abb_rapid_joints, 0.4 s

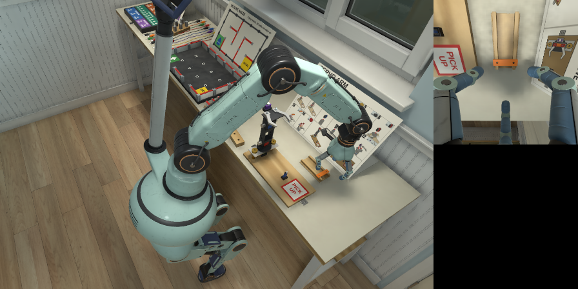R joints 20 23 96 6 50 0, 465 -171 835, 0 1 -100, 92 -40 0, 86, tips 0 -51 147, 44 25 147, -44 25 147. Torso joints 146. Base. Camera -239 -599 1734, 29 59 -75, 91 -42 2
MoveAbsJ [20.0,23.4,95.8,5.6,50.3,0.2], vmax, fine, tool0;
g_MoveTo 85.7;
Set_thumb [0.0,-51.3,146.5];
Set_index [44.0,25.1,146.6];
Set_middle [-43.9,25.3,146.7];
Set_torso [145.5];
Set_base [0.0,0.0,0.0];

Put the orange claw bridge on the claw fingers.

MoveAbsJ [19.9,25.2,96.8,5.8,47.2,-0.1], vmax, fine, tool0;
g_MoveTo 86.1;
Set_thumb [0.0,-51.1,146.5];
Set_index [44.4,25.3,146.6];
Set_middle [-43.8,25.7,146.7];
Set_base [-0.1,0.1,0.0];
